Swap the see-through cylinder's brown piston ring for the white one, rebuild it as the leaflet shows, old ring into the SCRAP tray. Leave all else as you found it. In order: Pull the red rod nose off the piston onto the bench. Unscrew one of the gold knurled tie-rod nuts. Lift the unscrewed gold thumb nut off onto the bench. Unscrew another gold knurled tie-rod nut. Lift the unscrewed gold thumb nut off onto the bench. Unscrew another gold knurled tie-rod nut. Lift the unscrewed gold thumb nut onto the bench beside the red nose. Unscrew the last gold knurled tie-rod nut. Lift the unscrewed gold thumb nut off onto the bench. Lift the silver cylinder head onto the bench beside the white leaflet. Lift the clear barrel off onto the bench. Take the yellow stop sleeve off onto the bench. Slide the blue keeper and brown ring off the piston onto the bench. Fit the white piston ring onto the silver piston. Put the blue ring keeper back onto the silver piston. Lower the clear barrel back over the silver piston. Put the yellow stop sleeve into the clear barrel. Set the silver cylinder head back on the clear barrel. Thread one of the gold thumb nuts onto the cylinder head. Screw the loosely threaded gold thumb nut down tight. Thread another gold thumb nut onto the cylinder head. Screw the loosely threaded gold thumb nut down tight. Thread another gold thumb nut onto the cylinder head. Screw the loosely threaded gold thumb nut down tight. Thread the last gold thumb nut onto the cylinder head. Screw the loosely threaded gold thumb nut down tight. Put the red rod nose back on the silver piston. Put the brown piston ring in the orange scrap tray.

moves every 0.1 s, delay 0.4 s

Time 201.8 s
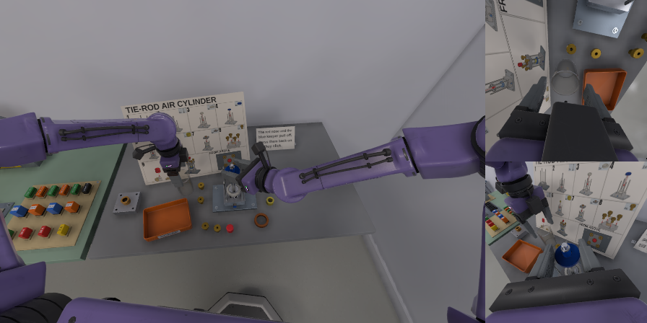C552 R492627344432546557564500577047e588546292 L448645351500600500508500400074e395554297 E506551

R500530499
R501524500
R501517500
R500509500
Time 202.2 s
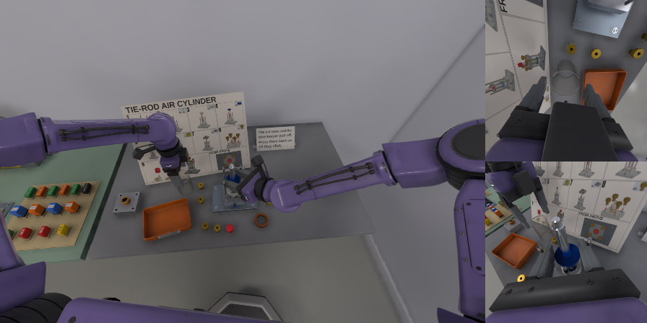C552 R492639344432546557564500577047e588556296 L448645351500600500508500400074e395554296 E506551

hold
hold
hold
R500500500500500500510
